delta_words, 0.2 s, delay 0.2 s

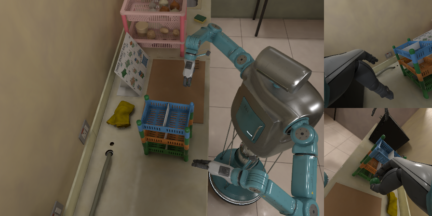R 83 1079 930, 0 100 -1, -37 -1 -93, 17, tips 15 28 124, 21 60 125, 4 61 125. L 127 1023 416, -35 85 41, 89 43 -14, 96, tips 16 13 123, 21 -104 125, 4 -107 125. Base. Camera 1418, -5 81 58, 100 6 0

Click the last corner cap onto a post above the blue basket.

R left 2 up 50 near 88 ccw 10 close 15t501513497i499491497m500495498 L right 0 tipaway 0t500500500i501499499m500500500 B500500500
